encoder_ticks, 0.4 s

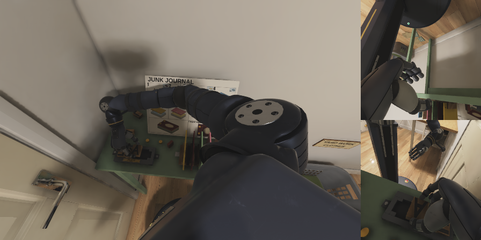R joints 56 25 -73 70 101 -97 -75, 430 -124 65, -33 -23 -91, -57 82 0, 29, tips 15 16 124, 15 76 125, 6 45 62, -10 43 56, -22 42 51. L joints -49 12 1 108 78 -70 100, 143 88 -29, 41 -91 5, 44 25 86, 50, tips 15 -14 124, 21 -79 125, 4 -79 125, -12 -80 122, -27 -82 109. Torso joints 812. Base. Head -49 54. Camera 99 -55 664, 39 -44 -81, -75 -66 0
2688,2335,1216,2842,3197,945,1193,29,15,16,124,15,76,125,6,45,62,-10,43,56,-22,42,51,1491,2187,2064,3279,2940,1251,3182,50,15,-14,124,21,-79,125,4,-79,125,-12,-80,122,-27,-82,109,812,0,0,2048,1491,2663

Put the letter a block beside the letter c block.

2684,2333,1206,2849,3172,961,1197,14,16,34,121,17,58,122,6,45,62,-10,43,56,-21,41,52,1492,2187,2064,3279,2941,1251,3182,50,15,-14,125,21,-79,126,4,-78,125,-12,-80,122,-27,-82,109,812,0,0,2048,1492,2663
